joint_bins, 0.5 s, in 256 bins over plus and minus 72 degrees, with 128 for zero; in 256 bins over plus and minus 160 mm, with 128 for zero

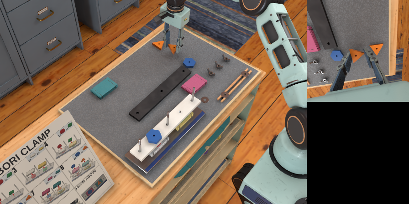R joints 33 62 29 59 -28 65 -100, 646 -215 66, 1 0 -100, 100 7 1, 44. Torso joints 310. Base. Camera -1 648 1064, 40 -47 -79, -75 -66 0

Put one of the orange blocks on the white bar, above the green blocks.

132 99 133 161 133 125 140 64 128 128 128 128
